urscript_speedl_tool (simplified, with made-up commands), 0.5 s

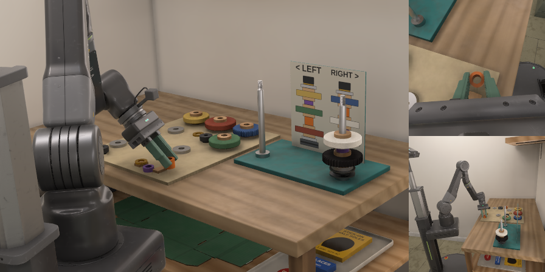R -120 572 1532, 60 77 -24, -37 0 -93, 26. Base. Camera 617, -2 32 95, 100 6 0

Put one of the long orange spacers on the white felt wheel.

speedl(in_tool([0.225, -0.025, 0.010, 0.02, -0.01, 0.00]), a=5)
rq_move(215)
set_base([0.000, 0.000, 0.000])
